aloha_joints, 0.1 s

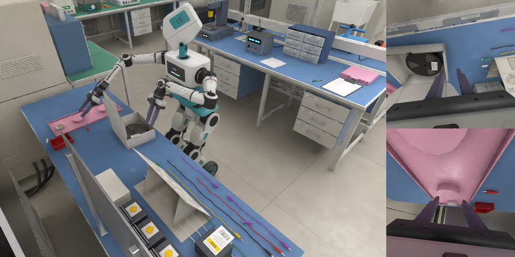R joints 90 40 -106 68 49 -40 65, 763 -337 866, 76 -12 -63, 16 99 0, 72. L joints 96 50 -83 118 73 -87 67, 511 199 961, 47 0 -88, 0 100 0, 38. Torso joints 292. Base. Camera 1125 1333 1909, -51 -60 -62, -76 65 0
[1.682, 0.881, -1.453, 2.054, 1.280, -1.522, 1.165, 0.30, 1.562, 0.690, -1.855, 1.194, 0.860, -0.703, 1.128, 0.56, 0.292, 0.000, 0.000, 0.000]

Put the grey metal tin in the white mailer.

[1.680, 0.878, -1.455, 2.046, 1.279, -1.520, 1.160, 0.30, 1.559, 0.683, -1.857, 1.182, 0.866, -0.698, 1.121, 0.56, 0.292, 0.007, 0.000, 0.000]
